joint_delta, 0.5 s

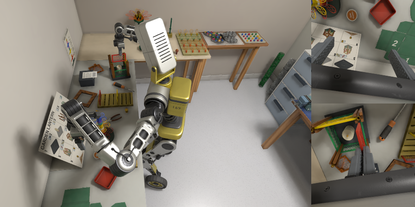R joints 96 71 -79 93 93 -103 -8, 437 -400 1048, 4 3 -100, -52 85 0, 4. L joints 143 79 -113 107 -71 115 -130, 335 396 1139, 0 0 -100, -33 94 0, 110. Torso joints 408. Base. Camera -47 785 1925, 9 -65 -76, -98 -20 5

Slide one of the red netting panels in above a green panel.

R484516497519495523501497 B500500500
